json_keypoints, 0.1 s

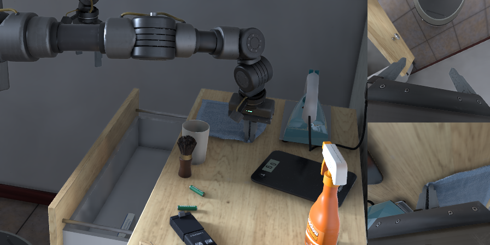R 621 -586 857, 22 15 -97, -56 83 0, 3. L 457 -9 917, 0 0 -100, 0 100 0, 110. Camera -420 -1598 1632, 56 69 -46, 80 -60 5
{"right": {"points": [595.1, -603.4, 972.9, 627.5, -595.5, 857.0, 614.3, -576.1, 857.0]}, "left": {"points": [456.9, -8.7, 1037.3, 456.8, 56.3, 917.3, 456.9, -73.7, 917.2]}}

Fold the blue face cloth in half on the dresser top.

{"right": {"points": [595.1, -603.6, 970.6, 627.1, -595.7, 854.6, 614.0, -576.3, 854.7]}, "left": {"points": [457.3, -9.2, 1037.1, 457.2, 55.8, 917.1, 457.3, -74.2, 917.1]}}
